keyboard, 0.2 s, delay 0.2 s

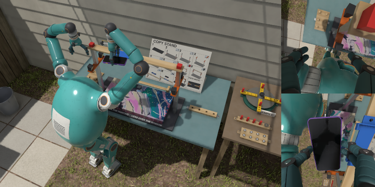R -222 1046 1234, -3 100 0, 21 0 98, 70, tips 0 -48 145, 12 40 147, -12 40 146. L -507 1134 1421, 2 99 10, 98 0 -21, 104, tips 0 62 145, 12 -60 147, -12 -60 147. Base. Camera 2346, -3 75 66, 100 4 0

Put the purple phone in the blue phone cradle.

R> d2 f19 w18 e4 x15
